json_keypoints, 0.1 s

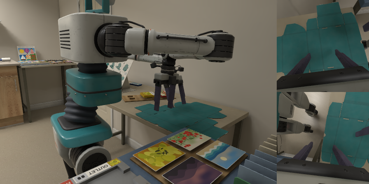R 347 -128 109, -7 -1 -100, 99 14 -8, 88. L 549 -25 62, 5 -34 -94, -99 -14 0, 108. Base. Camera -242 -797 415, 53 81 -26, 84 -54 2
{"right": {"points": [355.8, -126.7, 229.1, 293.6, -135.8, 113.5, 400.2, -120.4, 105.3]}, "left": {"points": [543.0, 15.8, 174.8, 485.2, -34.0, 62.2, 611.9, -15.6, 61.8]}, "base": [0.0, 0.0, 0.000]}

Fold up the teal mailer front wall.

{"right": {"points": [356.8, -126.2, 213.6, 314.4, -132.5, 96.4, 381.5, -122.8, 91.4]}, "left": {"points": [542.7, 16.2, 142.3, 485.3, -33.8, 29.6, 611.9, -15.2, 29.6]}, "base": [-0.3, 0.0, 0.000]}
